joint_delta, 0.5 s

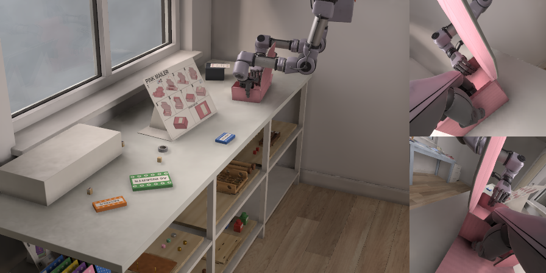R joints 1 2 93 48 -95 -79, 361 -146 810, -13 15 -98, 9 99 14, 0, tips 16 43 122, 21 56 125, 5 56 124, -11 54 122, -29 54 109. L joints 5 -6 89 42 -96 -92, 393 83 822, 1 -20 -98, 11 97 -20, 5, tips 15 -36 124, 21 -56 123, 5 -55 123, -12 -44 56, -28 -40 51. Torso joints 640. Base. Camera -43 2796 1793, 22 -89 -41, -97 -24 1

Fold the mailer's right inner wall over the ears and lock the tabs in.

R500498484497510489500t502513495i499489496m500498499r500497498l500500500 L502506487511499513495t503480492i500503499m500505497r500501499l500500500 T499 B500500500
